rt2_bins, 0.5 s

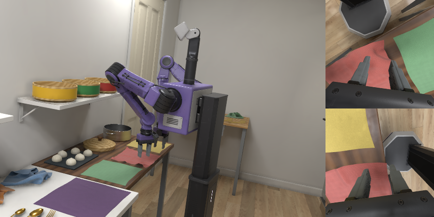R 253 -140 867, 0 0 -100, -99 -17 0, 44. L 243 73 867, 0 -1 -100, 51 86 0, 44. Base. Camera -567 1549 1457, 43 -88 -18, -88 -45 11

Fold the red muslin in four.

0 161 136 132 128 129 128 135 154 136 132 129 128 57 136 128 128 128
